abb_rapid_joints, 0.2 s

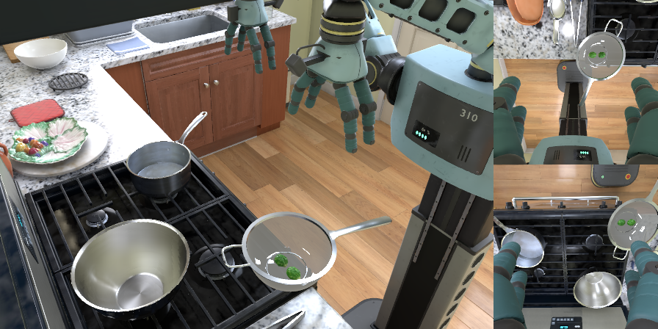R joints 6 134 12 95 -43 101 102, 371 -388 497, 0 0 -100, 0 100 0, 112, tips 19 -66 131, 19 66 131, -19 66 131, -19 -66 131. L joints 141 -15 -133 30 -21 111 -52, 475 -16 542, 0 0 -100, 0 -100 0, 112, tips 19 66 131, 19 -66 131, -19 -66 131, -19 66 131. Torso joints 867. Camera 892 365 874, -45 -66 -61, -83 56 0
T_ROB_R: MoveAbsJ [6.1,134.3,12.2,94.7,-43.3,101.4,102.2], vmax, fine, tool0;
T_ROB_R: g_MoveTo 111.7;
T_ROB_R: Set_thumb [18.6,-65.8,131.2];
T_ROB_R: Set_index [18.6,65.7,131.2];
T_ROB_R: Set_middle [-18.6,65.7,131.2];
T_ROB_R: Set_ring [-18.6,-65.7,131.2];
T_ROB_L: MoveAbsJ [140.6,-14.6,-132.9,30.0,-20.9,111.1,-52.1], vmax, fine, tool0;
T_ROB_L: g_MoveTo 111.7;
T_ROB_L: Set_thumb [18.5,66.1,131.0];
T_ROB_L: Set_index [18.6,-66.0,131.1];
T_ROB_L: Set_middle [-18.6,-66.0,131.1];
T_ROB_L: Set_ring [-18.6,66.1,131.0];
Set_torso [867.0];

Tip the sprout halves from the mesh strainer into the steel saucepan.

T_ROB_R: MoveAbsJ [5.9,134.5,12.5,94.1,-43.2,101.6,102.0], vmax, fine, tool0;
T_ROB_L: MoveAbsJ [140.2,-15.2,-133.3,28.3,-20.8,112.0,-52.5], vmax, fine, tool0;
Set_torso [892.6];
